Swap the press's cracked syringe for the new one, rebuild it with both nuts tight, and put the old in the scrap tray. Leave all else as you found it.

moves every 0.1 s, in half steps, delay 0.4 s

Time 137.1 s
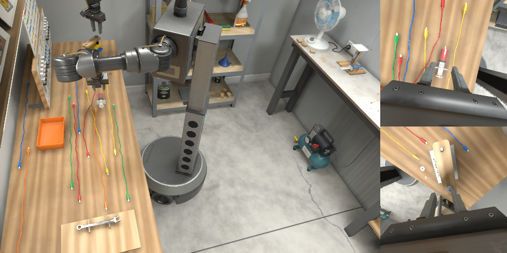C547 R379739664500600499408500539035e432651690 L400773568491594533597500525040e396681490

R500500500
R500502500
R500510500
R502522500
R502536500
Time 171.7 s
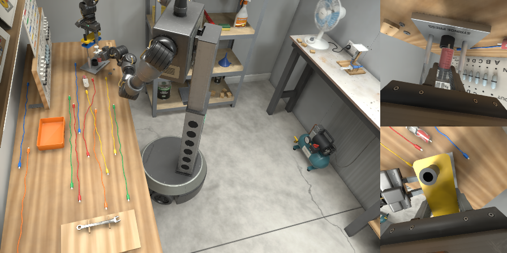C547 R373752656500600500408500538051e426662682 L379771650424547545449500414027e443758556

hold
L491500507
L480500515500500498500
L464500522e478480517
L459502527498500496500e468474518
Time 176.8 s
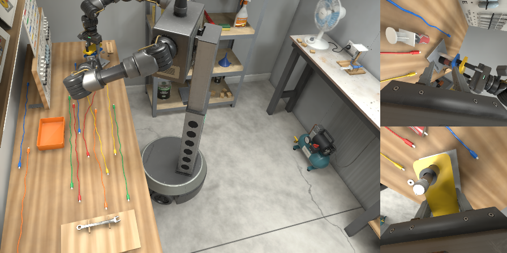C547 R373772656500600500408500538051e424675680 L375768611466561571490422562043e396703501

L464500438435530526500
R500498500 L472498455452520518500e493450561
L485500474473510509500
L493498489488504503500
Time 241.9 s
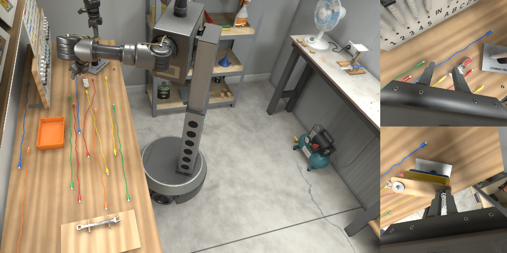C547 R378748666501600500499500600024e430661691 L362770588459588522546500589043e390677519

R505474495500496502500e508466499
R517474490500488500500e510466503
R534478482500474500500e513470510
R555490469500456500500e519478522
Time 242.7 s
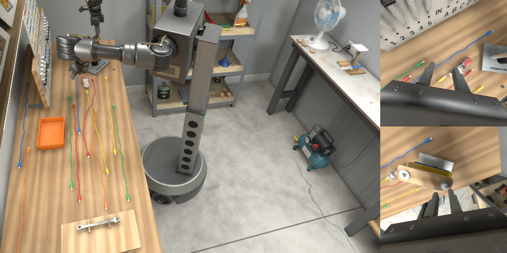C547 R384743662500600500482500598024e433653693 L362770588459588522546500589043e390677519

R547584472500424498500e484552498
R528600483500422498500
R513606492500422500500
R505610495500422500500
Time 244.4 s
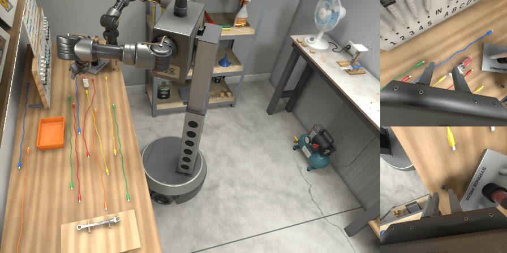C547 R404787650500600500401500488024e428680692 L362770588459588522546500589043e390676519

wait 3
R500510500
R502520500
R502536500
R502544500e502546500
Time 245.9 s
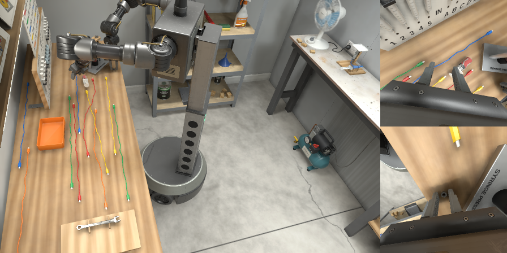C547 R404798650500600500401500488024e429690692 L362770588459588522546500589043e390676519

hold
hold
R500500500
R500500500500500500495
hold
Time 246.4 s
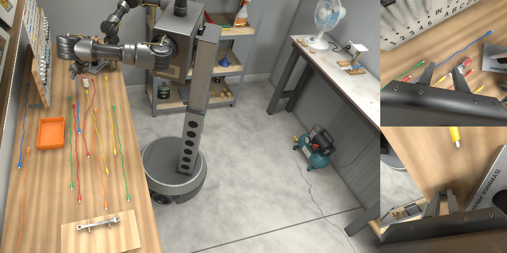C547 R404798650500600500401500488012e429690692 L362770588459588522546500589043e390676519

hold
R500488500
R500472500500496500500
R500448500500478500500
R502430500500454498500
R500412500500426500500
R500400500500406500500e504406503
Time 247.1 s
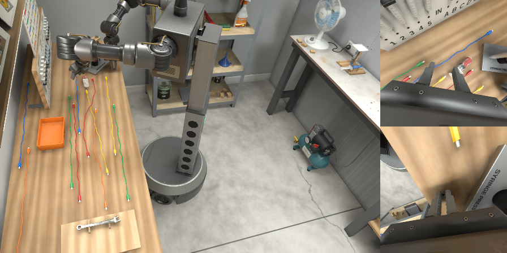C547 R404796650500600500401500488012e429688692 L362770588459588522546500589043e390676519

R500394498500398500500e508396497
R498396498502396498500e511398493
R492396497502396498500e515406492
R485398496502396498500e516410486
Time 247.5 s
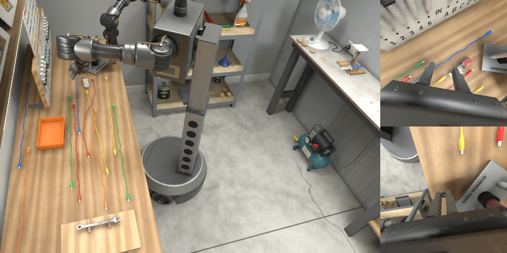C547 R404784650500600500409500459012e429679694 L362770588459588522546500589043e390676519

R471406495500396498500e515416478
R457414491500394498500
R436434486500396500500
R419452482500396500500
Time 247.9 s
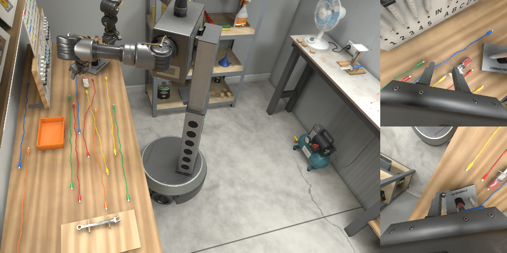C547 R403759650500600500469500405012e432654692 L362770588459588522546500589043e390676519

R407472481500396500500e474500435
R401484478500396500500e468522431
R409496481500406502500e465532430
R421498483500420502500e470536435
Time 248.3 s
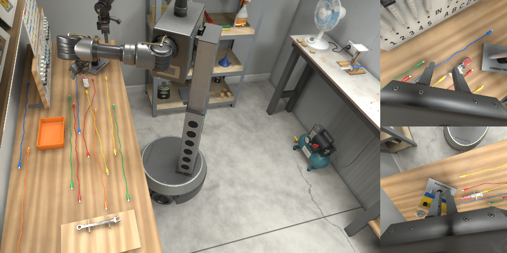C547 R393743648500600500542500409012e432642682 L362770588459588522546500589043e390676519

R446500488500442502500e478532454
R467500492500462502500e486522467
R486502498
R496500500500494500500
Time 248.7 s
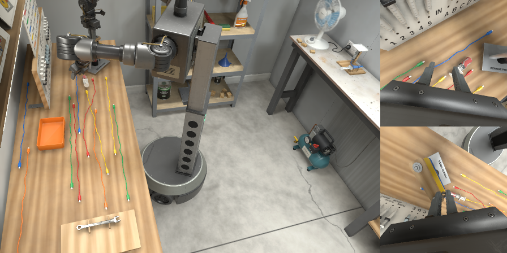C547 R374740643501600500590499457012e426648668 L362770588459588522546500589043e390676519

hold
hold
R500508500
R500518500
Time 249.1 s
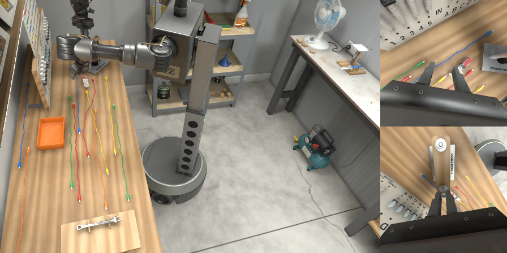C547 R367740642500600500598500479012e424651664 L362770588459588522546500589043e390676519

R500524500
R500522502
R500518502
R500514502
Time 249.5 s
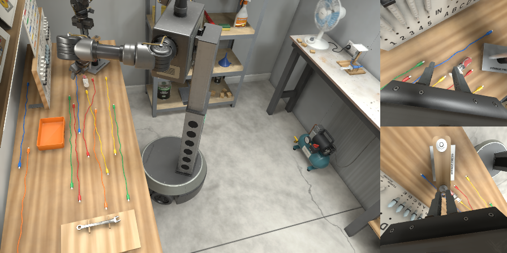C547 R367741642500600500598500479012e424652664 L362770588459588522546500589043e390676519

R502510500
R502508500
hold
R500502502
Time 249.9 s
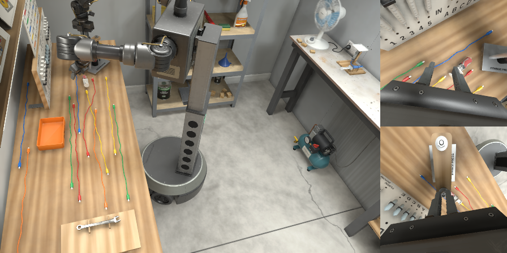C547 R367745642500600500598500479012e423654664 L362770588459588522546500589043e390676519

hold
hold
R500502502502528500500
R500502502502562500500
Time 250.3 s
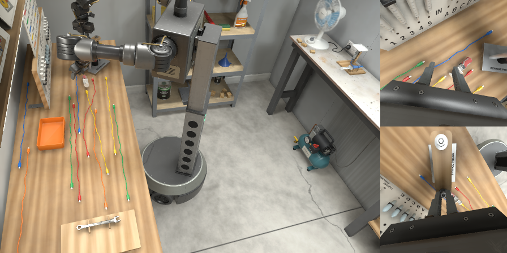C547 R367747642500600500598500479012e423655664 L362770588459588522546500589043e390676519

R500502502500594502500
R500502502500612502500
R500502502500622500500
R500502502500624500500e497520504
R500502502500626500500e498508500
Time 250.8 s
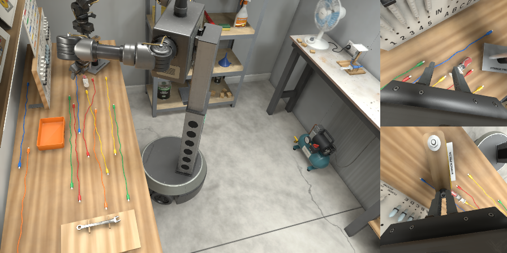C547 R367747642500600500588500453012e422657665 L362770588459588522546500589043e390676519

R500502502500626500500e500502502
R500502502500626500500e500502502
R500502502500626500500e500502502
R500502502500624500500e500504502
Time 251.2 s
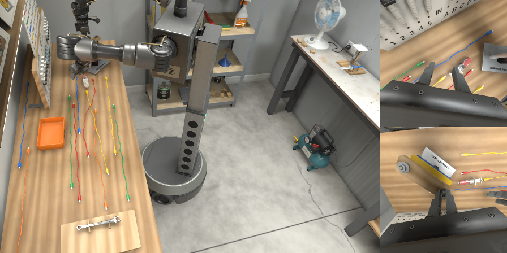C547 R367747642500600500522500403012e422661666 L362770588459588522546500589043e390676519

R500502502500624500500e502498504
R500502502500626500500e500500500
R500502502500626500500e500502504
R500502502500624500500e500502504
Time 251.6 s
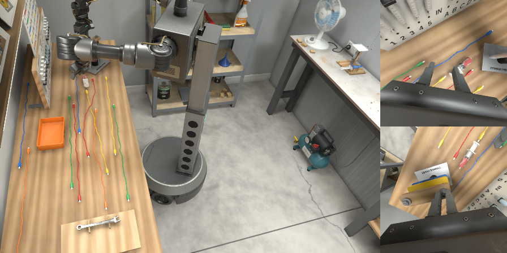C547 R367747642500600500439500421012e422661666 L362770588459588522546500589043e390676519

R500502502500624500500e500500500
R500502502500622500500e500500500
R500502502500624500500e500500500
R500502502500626500500e500502504
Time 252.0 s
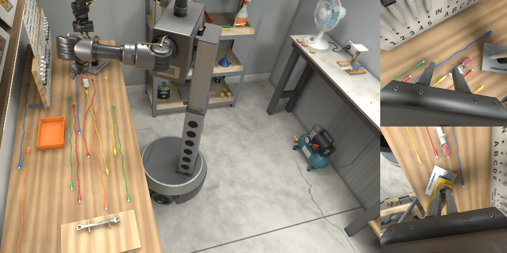C547 R367747642500600500400500498012e422661666 L362770588459588522546500589043e390676519

R500502502500622502500e500500504
R500502502500618500500e500502502
R500502502500606500500e500502500
R500502502500588500500
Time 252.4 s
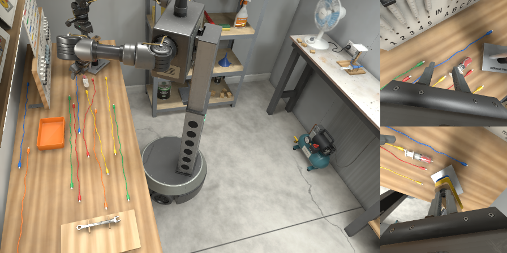C547 R367747642500600499435500576012e422661667 L362770588459588522546500589043e390676519

R500502502500564500510
R500502502500536500508
hold
hold
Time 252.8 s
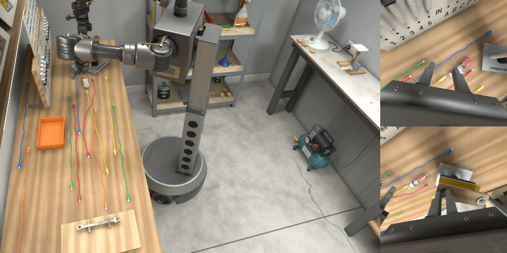C547 R367747642500600500509500600012e422662667 L362770588459588522546500589043e390676519

R500500500500492500500
R500498498500464500500
R500498498500430500500
R500498498500400500500e503474492
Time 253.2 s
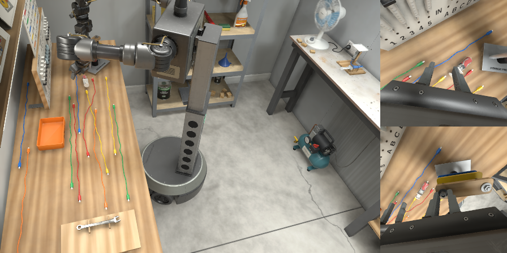C547 R367747642500600500531500595020e422663667 L362770588459588522546500589043e390676519

R502500500500384500500
R502500500500374500500
R502500500500374500500
R500498500500374500500e503486496
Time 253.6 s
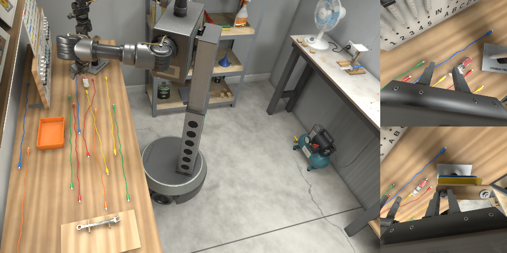C547 R367747642500600500498500600020e422661666 L362770588459588522546500589043e390676519

R500500500500376500500e502496500
R500500500500376500500e500500498
R500500500500376500500e500500498
R500498500500376500500e500500498
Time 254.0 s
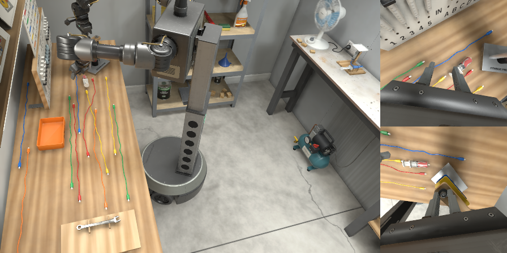C547 R367747642500600500421500562020e423656665 L362770588459588522546500589043e390676519

R500500500500374500500e500500498
R500500500500374500500e500500498
R500500500500374502500e500498500
R500500500500376502500e500498500
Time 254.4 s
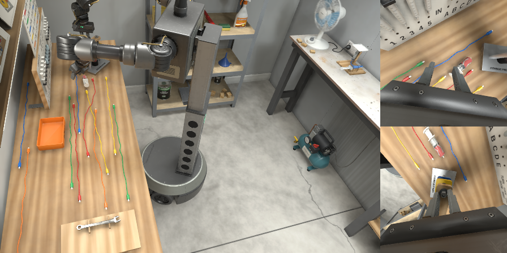C547 R367747642501600499402500478020e423656665 L362770588459588522546500589043e390676519

R500498500500374500500e500502500
R500498500502374500500e500504502
R500500500500376500500e500500500
R502500502500374500500e500498502
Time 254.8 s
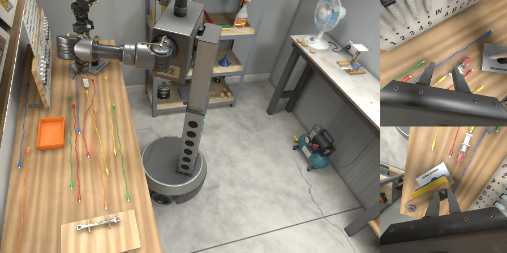C547 R367747642500600500456500410020e423656664 L362770588459588522546500589043e390676519

R500500500500374500500e500500500
R500500500500374500500e500500500
R500500500500374500500e500498498
R500498500500374500500e500498500
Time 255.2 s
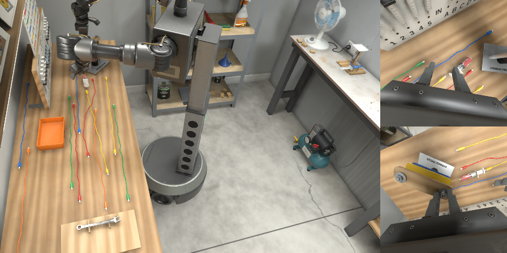C547 R367747642500600500542500409020e423656664 L362770588459588522546500589043e390676519

R500500500500382500500
R502500500500424500500e502494500
hold
hold
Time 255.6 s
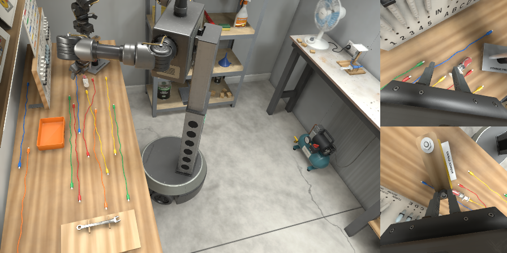C547 R367747642500600500597500476020e423656664 L362770588459588522546500589043e390676519

R500500500500500500500
hold
R500500500
hold
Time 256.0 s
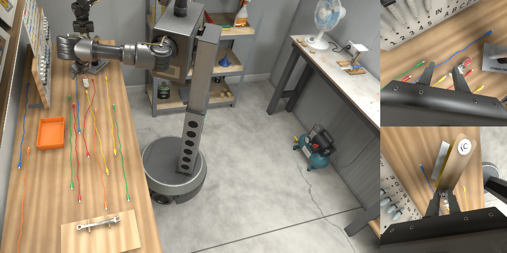C547 R367747642500600500598500521020e423655664 L362770588459588522546500589043e390676519

R500500500500500500488
hold
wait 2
R500500500500506500500
R500500500500530500495
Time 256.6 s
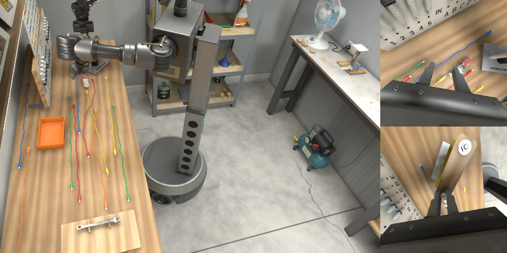C547 R367747642500600500598500521012e423655664 L362770588459588522546500589043e390676519

R500500500500560500500
R500500500500590500500
R500500500500610500500
R500500500500622500500
R500500500500624500500e497520504
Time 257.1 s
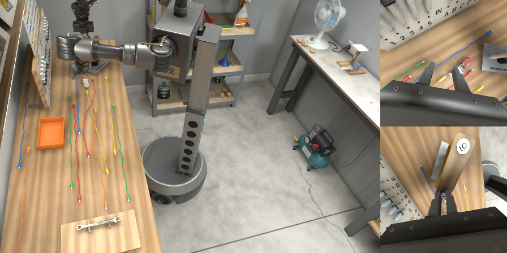C547 R367747642500600500599500513012e423655664 L362770588459588522546500589043e390676519

R500500500500624500500e498508500
R500500500500622502500e498502498
R500500500500624502500e500498502
R498500500500622500500e500500498
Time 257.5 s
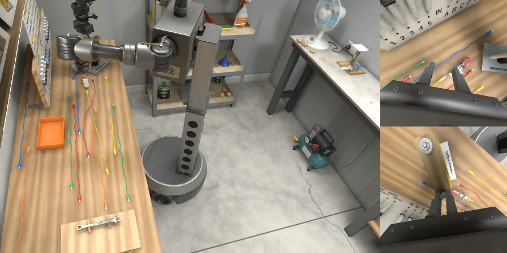C547 R367747642500600500575500434012e422661666 L362770588459588522546500589043e390676519

R498500500500622500500e500502500
R498500500500624502500e500500502
R498500502500624500500e500500500
R498500502500624500500e500502500
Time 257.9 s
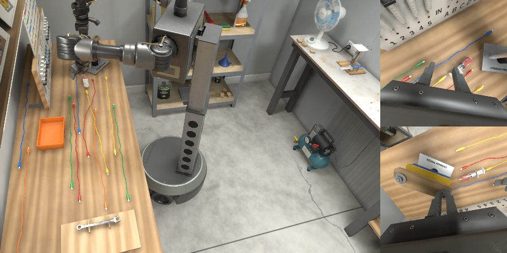C547 R367747642500600500498500400012e422661666 L362770588459588522546500589043e390676519

R500500502500624502500e500498504
R500500502500624502500e500498504
R500500502500624500500e500500502
R500500502500624500500e500502500
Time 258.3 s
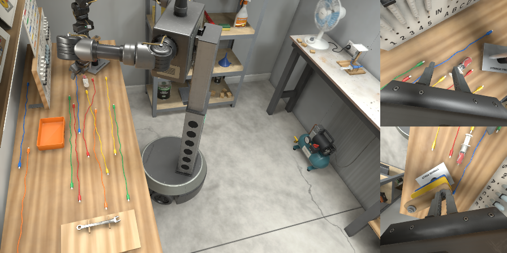C547 R367747642501600500422500438012e422662666 L362770588459588522546500589043e390676519

R500500502500624500500e500502502
R500500502500622500500e500500500
R500500502500622500500e500500500
R502500502500624500500e500500500
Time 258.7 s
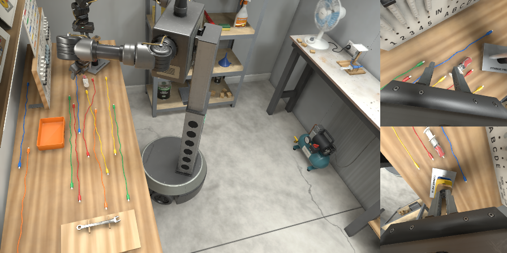C547 R367747642500600500402500521012e422662666 L362770588459588522546500589043e390676519

R502500502500618500500e500502502
R502500502500606500500
R502500502500586500500e500502502
R502500502500566500510
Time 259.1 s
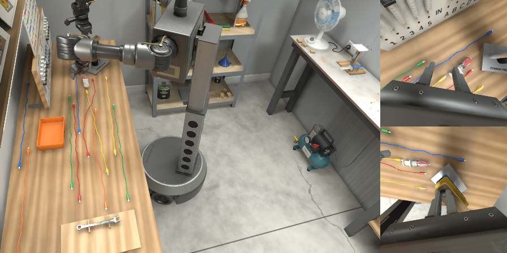C547 R367747642500600500453500588012e422662666 L362770588459588522546500589043e390676519

R502500500500536500508
hold
hold
R500498500500494500500
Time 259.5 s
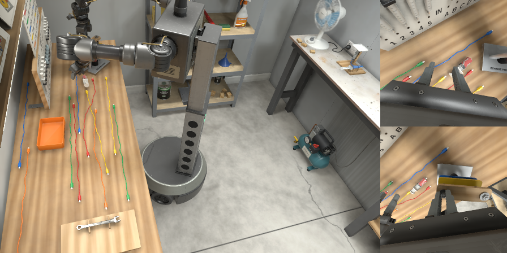C547 R367747642500600500521500598012e422662666 L362770588459588522546500589043e390676519

R500498500500464500500
R500500500500430500500e504480498
R500500500500400500500
R502500500500384500500
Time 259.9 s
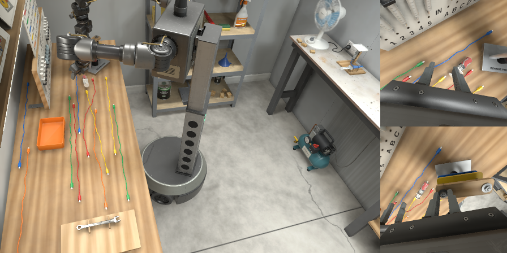C547 R367747642500600500530500595020e422663667 L362770588459588522546500589043e390676519

R502498500500376500500
R500500500500376500500
R500498500500374500500e501490494
R500500498500376500500e500500498
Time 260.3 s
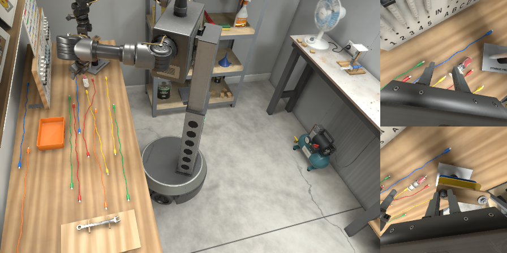C547 R367747642500600500477500597020e422659666 L362770588459588522546500589043e390676519

R500500500500376500500e500500500
R500500500500376500500e500498498
R500498500500376500500e500500498
R500498500500374500500e500500498
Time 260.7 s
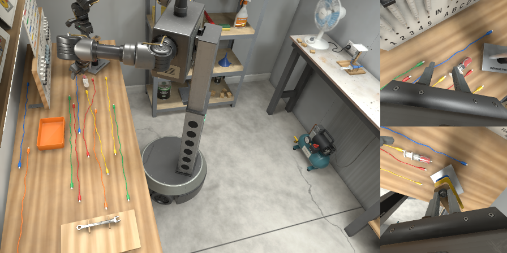C547 R367747642500600500410500543020e423656665 L362770588459588522546500589043e390676519

R500500500500374500500e498506500
R500500500500374500500e498504500
R500500500500376500500e500500500
R502500500502374500500e502498500
